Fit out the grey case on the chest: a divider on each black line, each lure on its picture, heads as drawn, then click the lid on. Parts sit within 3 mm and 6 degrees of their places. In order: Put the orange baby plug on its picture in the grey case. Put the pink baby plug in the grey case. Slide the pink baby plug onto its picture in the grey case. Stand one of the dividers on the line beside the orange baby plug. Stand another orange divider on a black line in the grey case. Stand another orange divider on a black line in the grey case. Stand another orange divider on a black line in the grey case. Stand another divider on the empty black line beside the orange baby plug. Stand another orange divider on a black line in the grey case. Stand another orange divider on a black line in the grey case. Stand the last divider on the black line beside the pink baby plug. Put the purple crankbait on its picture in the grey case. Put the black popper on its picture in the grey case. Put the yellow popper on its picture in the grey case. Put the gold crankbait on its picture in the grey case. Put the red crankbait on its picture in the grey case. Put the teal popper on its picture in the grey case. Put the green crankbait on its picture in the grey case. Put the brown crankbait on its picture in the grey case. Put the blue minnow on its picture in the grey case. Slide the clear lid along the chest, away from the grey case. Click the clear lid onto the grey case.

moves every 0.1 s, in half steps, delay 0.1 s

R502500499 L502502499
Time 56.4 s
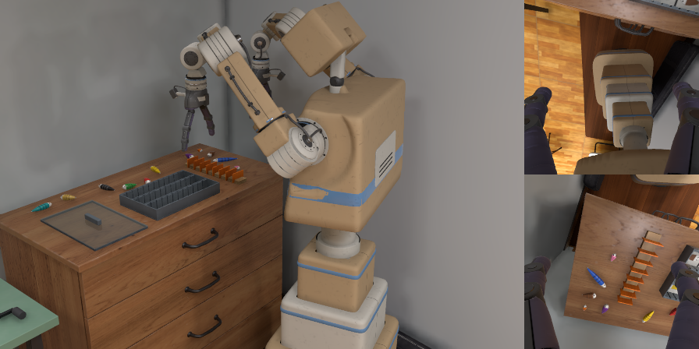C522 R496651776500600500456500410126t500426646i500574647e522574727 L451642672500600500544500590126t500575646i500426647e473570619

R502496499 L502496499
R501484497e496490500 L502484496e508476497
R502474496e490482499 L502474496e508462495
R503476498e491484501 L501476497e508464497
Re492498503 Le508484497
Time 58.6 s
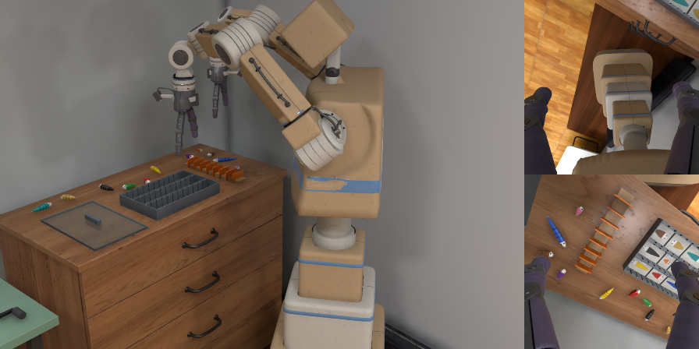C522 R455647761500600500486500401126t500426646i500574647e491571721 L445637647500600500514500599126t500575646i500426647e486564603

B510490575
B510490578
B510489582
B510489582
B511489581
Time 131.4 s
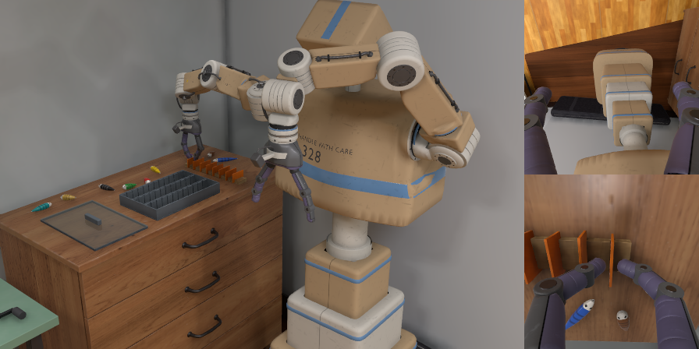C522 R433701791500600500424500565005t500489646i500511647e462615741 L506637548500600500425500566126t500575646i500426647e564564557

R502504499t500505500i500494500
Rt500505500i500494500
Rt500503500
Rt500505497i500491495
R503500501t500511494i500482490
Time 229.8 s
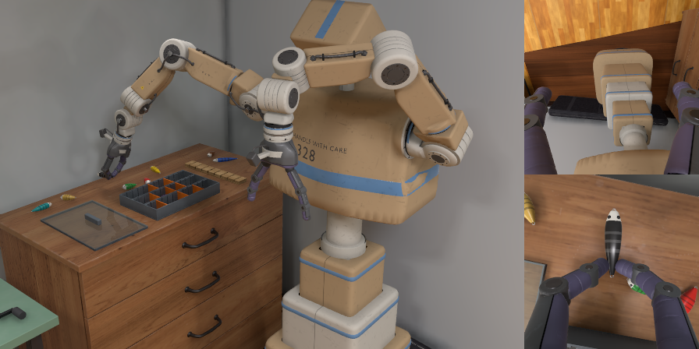C522 R371692735464591522554500584005t500489647i500511647e437589713 L504637550500600500424500565126t500575646i500426647e561564560

R556484498492544491500
R570488499488556489500
R581490497485564488500
R585492496484568489500
R587494500482568490500
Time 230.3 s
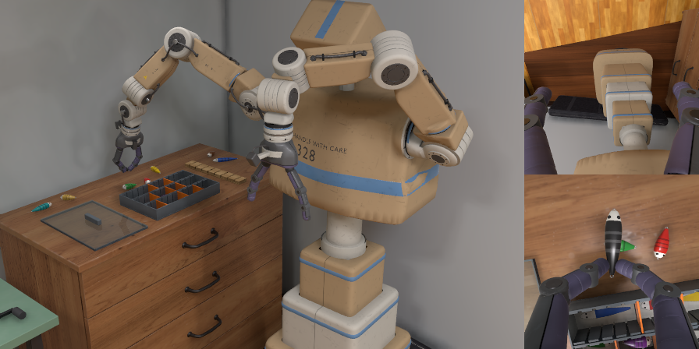C522 R389688734485596525587501549005t500489647i500511647e442582715 L504637550500600500424500565126t500575646i500426647e561564560

R585496501481568493500
R587498500481570496500t500506498i500492497
R587500500482568497500i500491497
R590502500481568500500
R588504501481566503500
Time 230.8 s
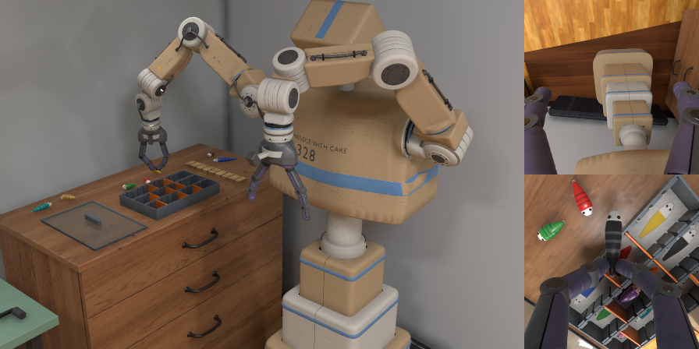C522 R413688734501599512599501486005t500490647i500511647e454577725 L504637550500600500424500565126t500575646i500426647e561564560

R583506500482562504500
R575510500484558505500
R559512501489546505500i500493497
R544514498493532504500t500505498
R523510500497516502500
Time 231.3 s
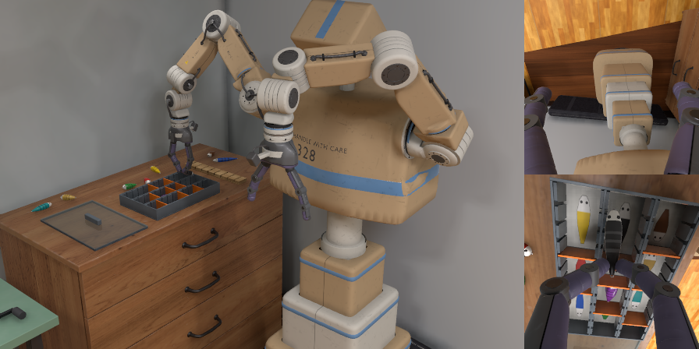C522 R432690733498600498579500438005t500490647i500511647e470576734 L504637550500600500424500565126t500575646i500426647e561564560

hold
R503500501
R503500501500500500500
R503504501
R502520499500496500500
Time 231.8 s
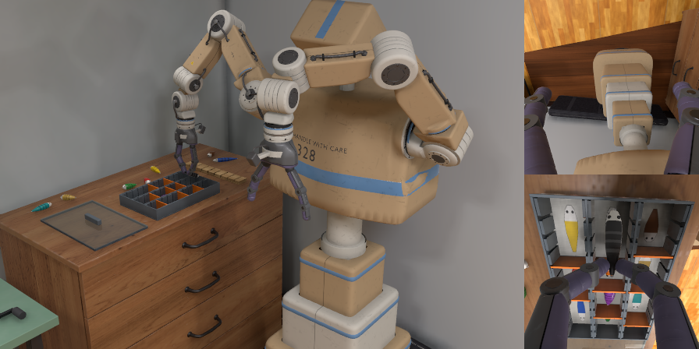C522 R434691733497600497576500435005t500490647i500511647e470576735 L504637550500600500424500565126t500575646i500426647e561564560

R500536500500492500500
R500538500
R503534501
R504524500500498500500
R503514501
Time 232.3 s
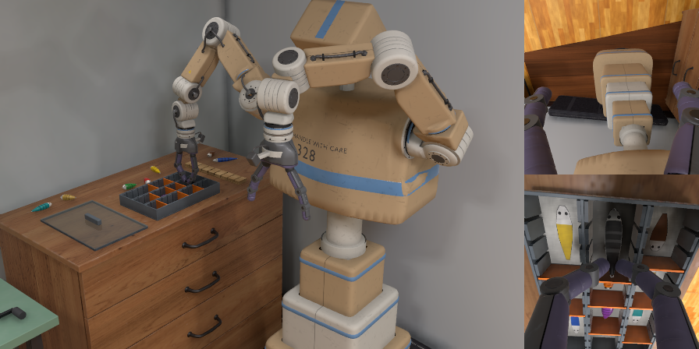C522 R434700733498600496579500438005t500490647i500511647e466582737 L504637550500600500424500565126t500575646i500426647e561564560

R503508501
R503504501501500502500
hold
hold
Rt500504498i500495498
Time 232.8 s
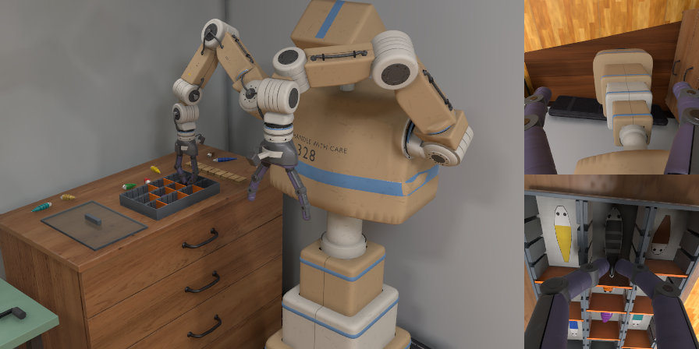C522 R434700733497600497579500438005t500489647i500511647e465583737 L504637550500600500424500565126t500575646i500426647e561564560

Rt500501500i500498500
Rt500499500i500501500
Rt500497500i500504500
Rt500496500i500505500
hold
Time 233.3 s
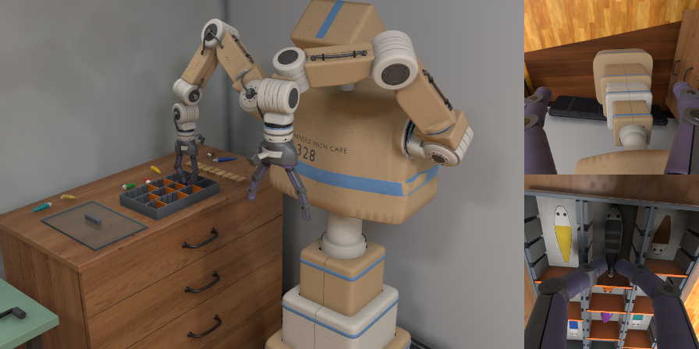C522 R433700733497600497579500438010t500485647i500512646e465583737 L504637550500600500424500565126t500575646i500426647e561564560

Rt500499500i500505501
Ri500506501
hold
R502498499i500507502
R502492499i500508502
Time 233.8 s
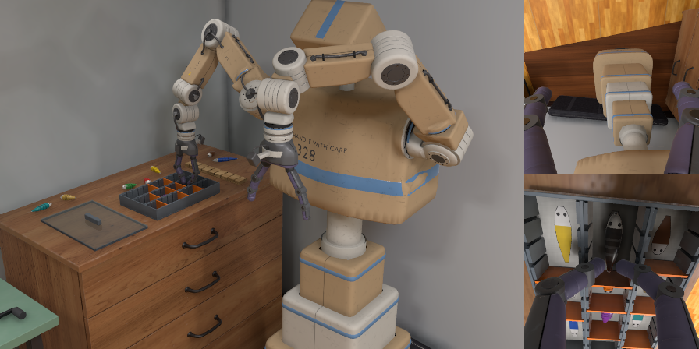C522 R433700733497600497579500438012t500485647i500513646e465583737 L504637550500600500424500565126t500575646i500426647e561564560

R503480501i500507502
R502470503500498500500
R489472516503484498500t500499499i500498500
R476480534505468497500i500496499
R461490551507452496500t500500499i500495499
